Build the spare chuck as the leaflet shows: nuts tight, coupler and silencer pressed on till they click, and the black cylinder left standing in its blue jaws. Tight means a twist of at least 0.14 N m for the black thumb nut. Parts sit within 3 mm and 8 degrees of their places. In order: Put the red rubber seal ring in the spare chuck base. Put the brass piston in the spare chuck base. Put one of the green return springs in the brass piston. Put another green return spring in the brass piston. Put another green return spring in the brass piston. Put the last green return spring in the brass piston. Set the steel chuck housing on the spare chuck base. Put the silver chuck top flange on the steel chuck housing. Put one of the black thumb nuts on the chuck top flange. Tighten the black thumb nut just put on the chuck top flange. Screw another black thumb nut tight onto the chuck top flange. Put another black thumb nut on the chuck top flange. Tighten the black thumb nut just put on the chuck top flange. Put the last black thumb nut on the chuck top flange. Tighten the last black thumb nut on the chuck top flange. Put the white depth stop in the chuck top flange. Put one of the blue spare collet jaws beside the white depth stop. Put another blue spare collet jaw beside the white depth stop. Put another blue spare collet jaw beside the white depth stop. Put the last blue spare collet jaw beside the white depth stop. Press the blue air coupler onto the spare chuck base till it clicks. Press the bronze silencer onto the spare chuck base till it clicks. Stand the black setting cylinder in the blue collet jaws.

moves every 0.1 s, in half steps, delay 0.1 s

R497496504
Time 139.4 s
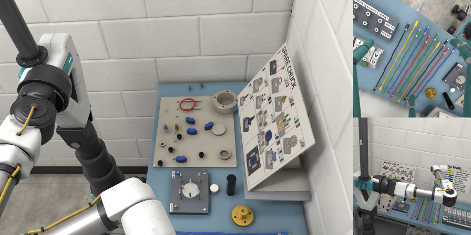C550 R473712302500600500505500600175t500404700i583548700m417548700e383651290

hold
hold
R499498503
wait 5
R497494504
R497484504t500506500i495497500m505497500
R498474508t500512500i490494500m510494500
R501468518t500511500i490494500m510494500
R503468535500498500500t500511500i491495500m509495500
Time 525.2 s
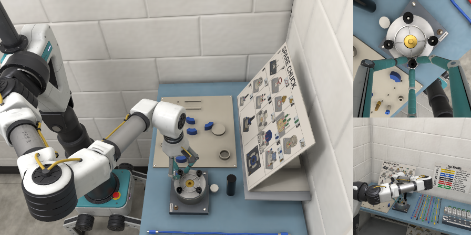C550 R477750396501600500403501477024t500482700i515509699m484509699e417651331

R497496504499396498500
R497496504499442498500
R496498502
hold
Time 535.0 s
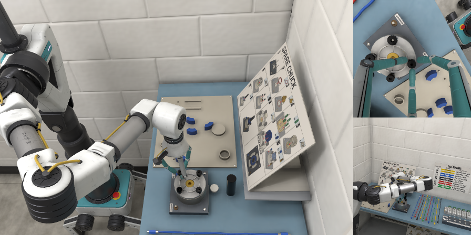C550 R477750396500600501456500590024t500482699i516510699m484510700e417653331

R498498501497346499500e496498497
R499498503500346500500
R499498503500346500500e497496499
R499496503500346500500
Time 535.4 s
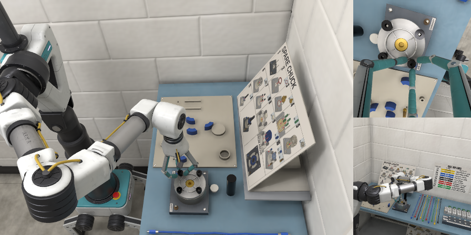C550 R477750396501600500402501521024t500482699i516510699m484510700e417652331

R496496502499346498500
R496498502497354499500e496500497
R496498502498396501500
R499498503500444500500
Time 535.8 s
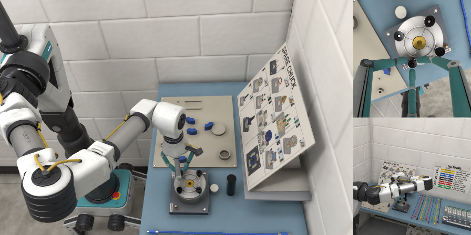C550 R477750396501600500422501438024t500482699i516510699m484510700e417652331

R499498503500480500500
hold
hold
hold
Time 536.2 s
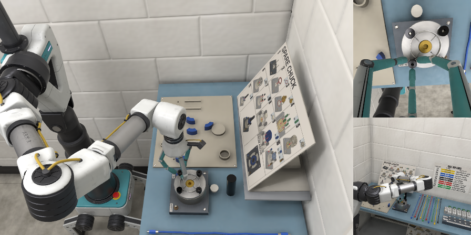C550 R477750396501600500440501420024t500482699i516510699m484510700e417652331

Rt500504500i496497500m504497500
R496498502500502500500
R496496502500506500500t500504500m504497500
R496496502500516500500t500499500i501500500m505497500
R497498504500538500500t500505499i493496498m506497498
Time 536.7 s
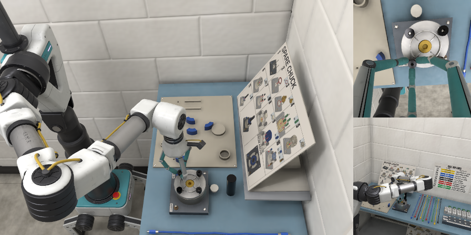C550 R477750396501600500439501421018t500485699i514508700m487507700e417652331

R499498503500562500500t500510497i486492495m512493495
R499498503500592500500t500511496i485492494m512493494e500500500
R499498503500616500500m511492495
R498498501500630500500i486493495
